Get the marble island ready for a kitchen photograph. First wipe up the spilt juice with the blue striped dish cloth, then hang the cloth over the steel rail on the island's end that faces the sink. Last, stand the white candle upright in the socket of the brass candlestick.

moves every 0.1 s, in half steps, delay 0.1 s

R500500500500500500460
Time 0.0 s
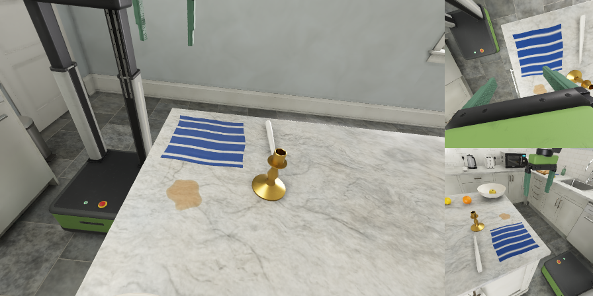C539 R467535396500600500600500494110e445467408

R503500493496496498460
R504500484491488494460
R506498471488478491460
R507496461484472489461
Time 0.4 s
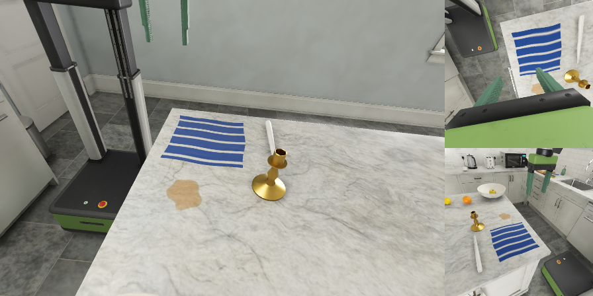C539 R468534394503600496600497500065e444467409

R511494456480468486500
R510492454478466487500
R510490454477466489500
R508488455475468490500
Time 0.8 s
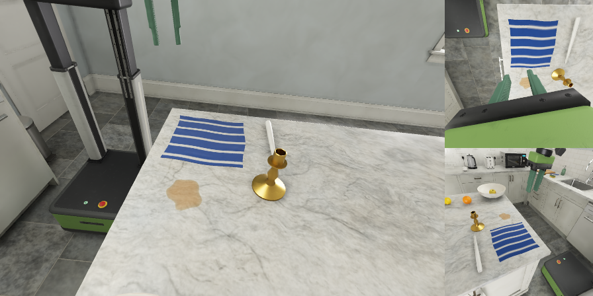C539 R470533386512598486598491520040e440467409

R509486457475468490500
R507484458474468492500
R508482460473466493500
R508480460473468493500
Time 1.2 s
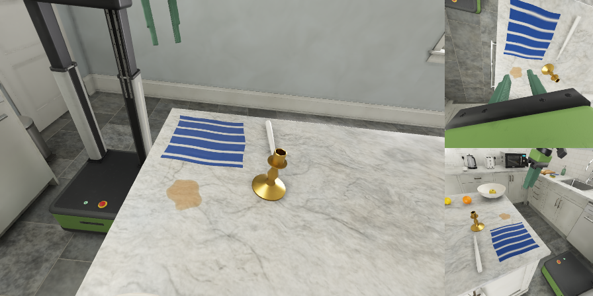C539 R471531379521594475591491540040e436467409

R508478460471468494500
R507476461472468496500
R505476466475472497500
R503480475479478496500
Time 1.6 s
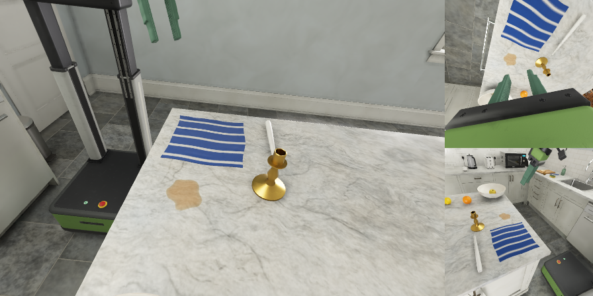C539 R472527373529589464582497558040e432467410

R503486482485486498500
R501492490
hold
hold
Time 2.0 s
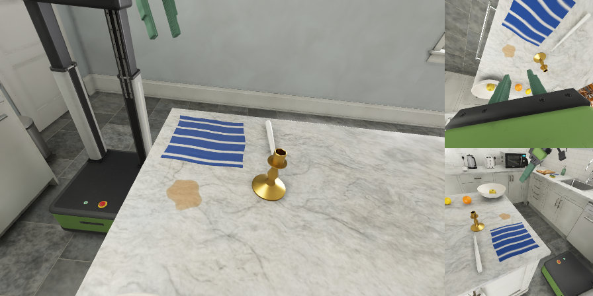C539 R473525370532586460578500563040e430468410

hold
R500502500
R500508500
R500516500e502516499
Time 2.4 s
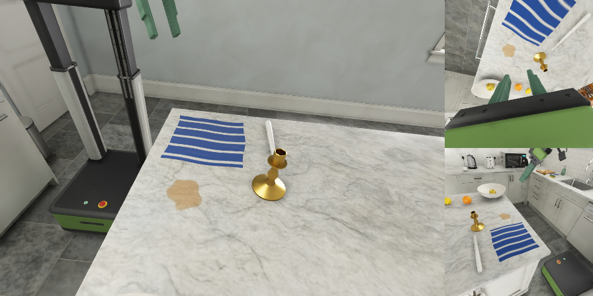C539 R473526370532586460578500563040e430468410

R500528500e502526499
R500538500e502538499
R500548500e502546499
R500556500e502552496
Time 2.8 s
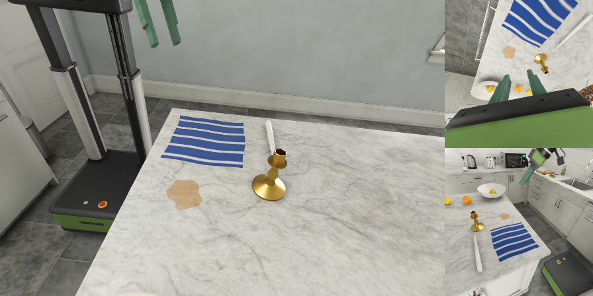C539 R473530370532586460578500563040e430472410

R500564500e506556494
R500570500e508556490
R499570498e507556493
R499566498e504556495
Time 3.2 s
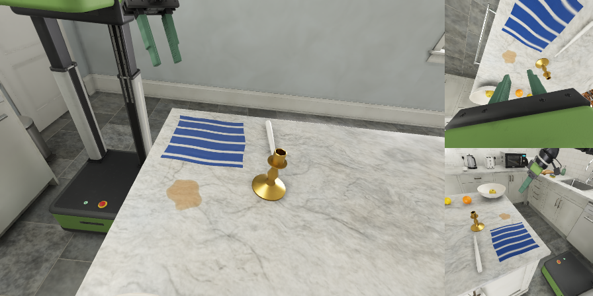C539 R473542370531587462578500563040e431484410

R500566500e503556498
R500564500e502556499
R500564500e502556499
R500564500e502556499
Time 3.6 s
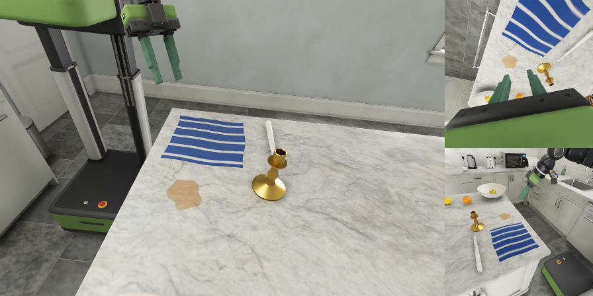C539 R473551370531587462578500563040e431491409

R500564500e502556499
R500564500e502556499
R500564500e502556499
R500566500e503556498
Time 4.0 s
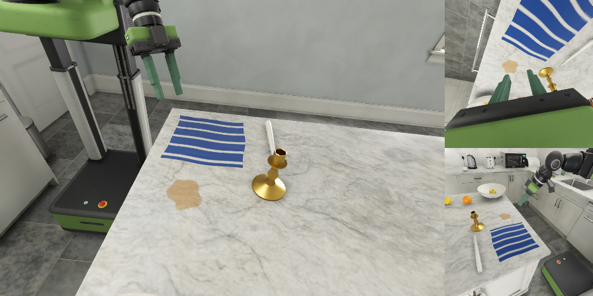C539 R473562370531587462578500563040e431504410

R500566500e503556498
R500564500e502556499
R499564498e502556499
R499566498e501556497
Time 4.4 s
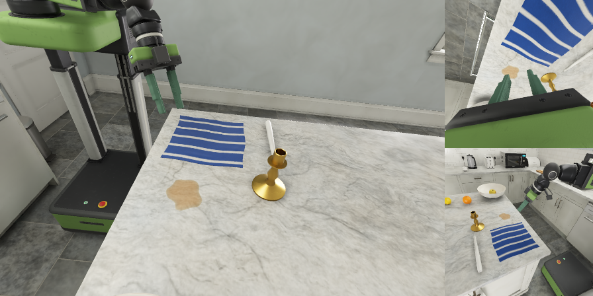C539 R473572370531587462578500563040e431514410

R500564500e502556499
R500564500e502556499
R500564500e502556499
R500564500e502556499
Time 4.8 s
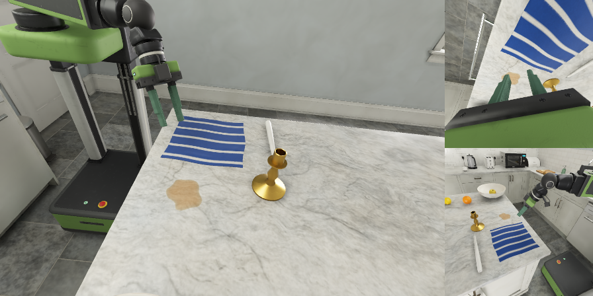C539 R473582370531587462578500563040e431524410

R500564500e502556499
R500564500e502556499
R500564500e502556499
R500560500e500556500
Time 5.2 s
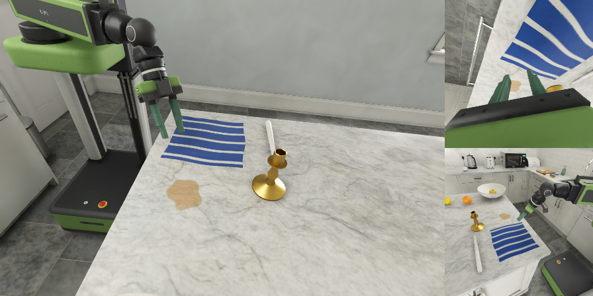C539 R473591370531587462578500563040e431531410

R500552500e496556505
R500542500e496546505
R500528500e498530501
R500514500e500516500
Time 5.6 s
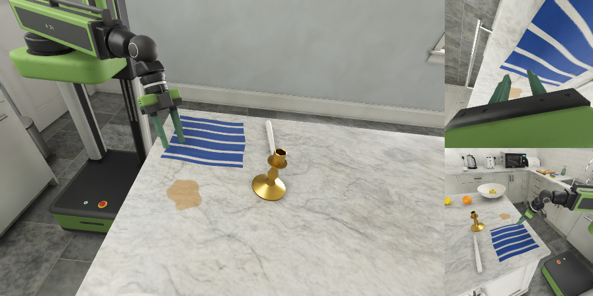C539 R473600370532586460578500563040e430542410

hold
hold
hold
R500506500505500504500
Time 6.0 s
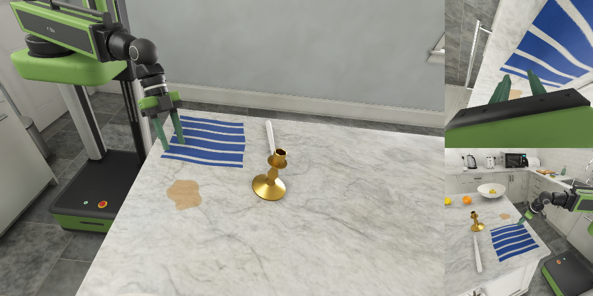C539 R473600370532586460578500563040e430543410

R500514500510500508500
R500520500514500512500
R498522501516500514500
R498522504518500515500
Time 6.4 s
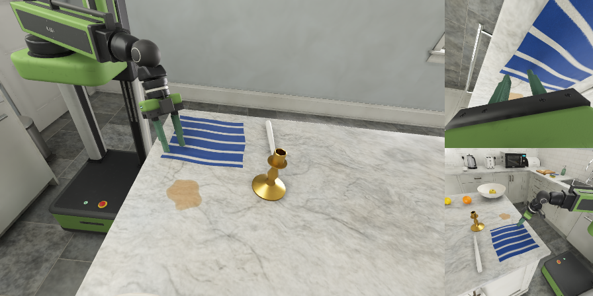C539 R473603370528590465578500563040e432543408

R498520504518500515500
R499516503517500513500
R499512503512500509500
hold
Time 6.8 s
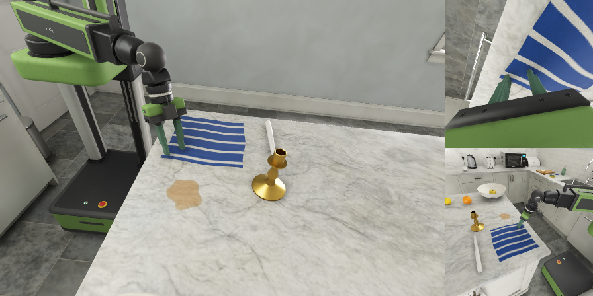C539 R472606371521594475578500563040e437543403

R500504500504500502500
R500504500501500502490
R500504500501500502490
R502504499503500501490
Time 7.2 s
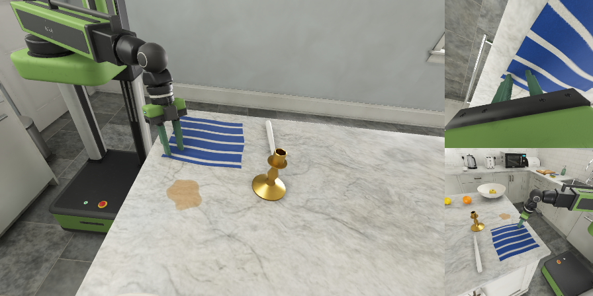C539 R472606371519595476578501563031e439543401

R502504499502500499490
R502502499502500499490
R503502498500500500490
R503502498503500501490
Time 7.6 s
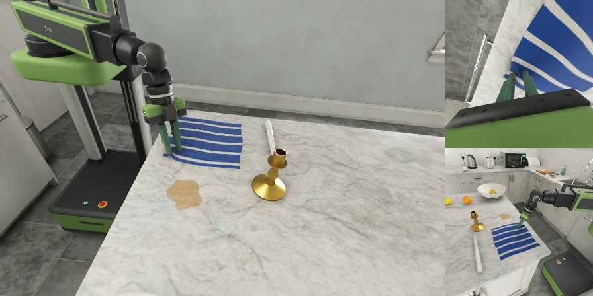C539 R472606371519595476578501563013e439543401

R503502498502500499493
R503502498502500499494
hold
hold
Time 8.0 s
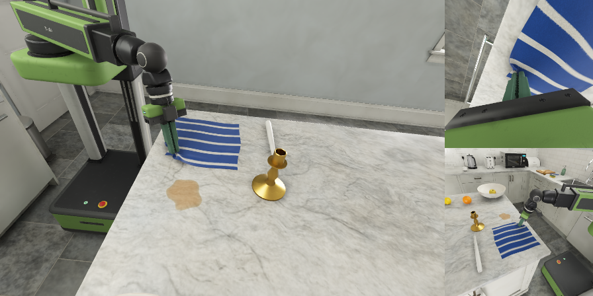C539 R472606371519595476578500563004e439543401

hold
hold
hold
hold
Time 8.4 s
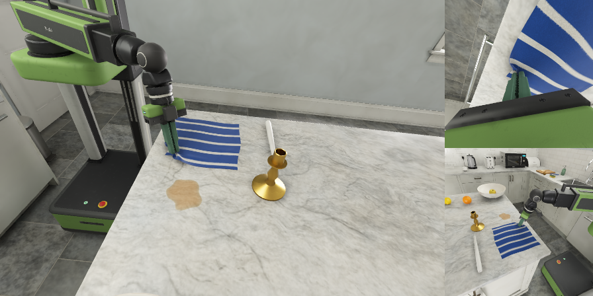C539 R472606371519595476578500563004e439543401

hold
hold
hold
hold
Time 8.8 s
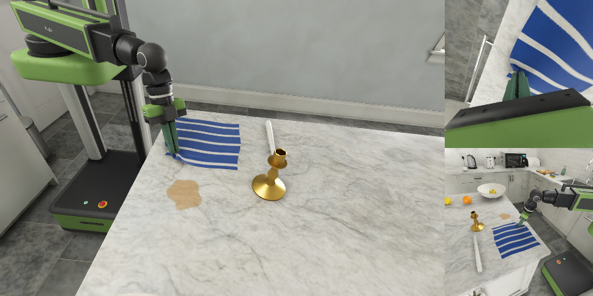C539 R472606371519595476578500563004e439543401

hold
hold
hold
hold
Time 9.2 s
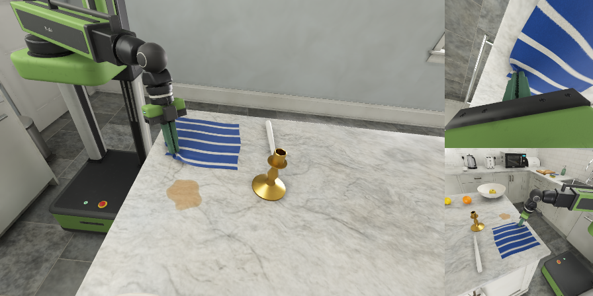C539 R472606371519595476578500563004e439543401

hold
hold
hold
hold
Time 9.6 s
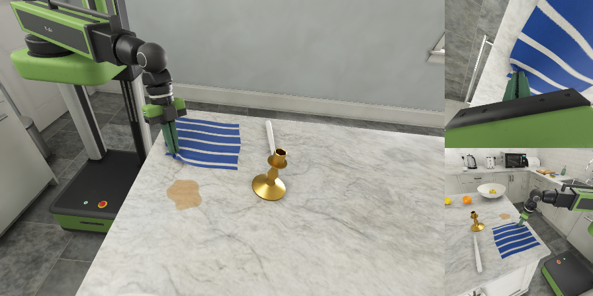C539 R472606371519595476578500563004e439543401

hold
hold
hold
hold
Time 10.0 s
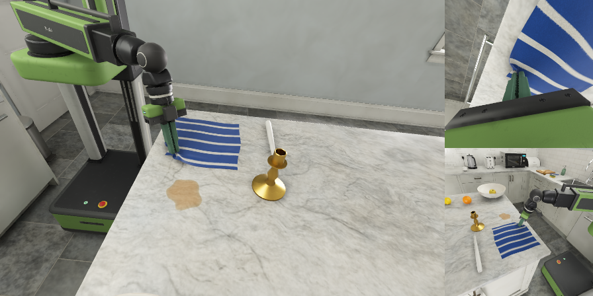C539 R472606371519595476578500563004e439543401

hold
hold
hold
hold
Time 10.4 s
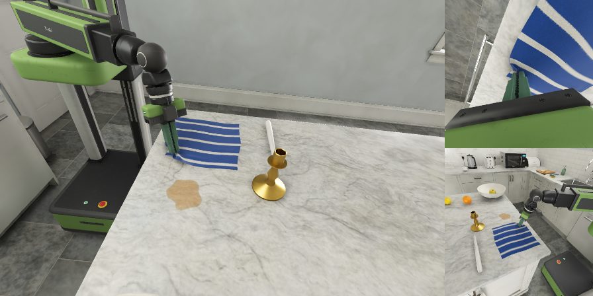C539 R472606371519595476578500563004e439543401

hold
hold
hold
hold
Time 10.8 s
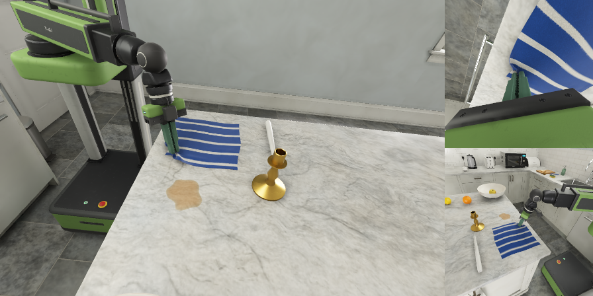C539 R472606371519595476578500563004e439543401

hold
hold
hold
hold
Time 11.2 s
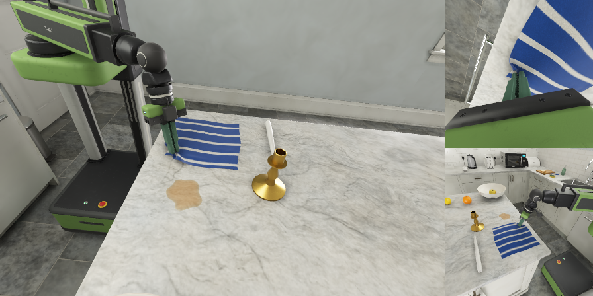C539 R472606371519595476578500563004e439543401

hold
hold
hold
hold
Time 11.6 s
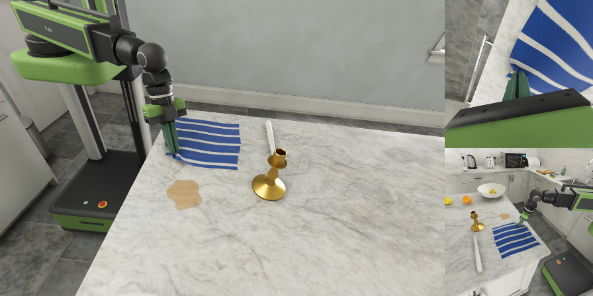C539 R472606371519595476578500563004e439543401

hold
hold
hold
hold
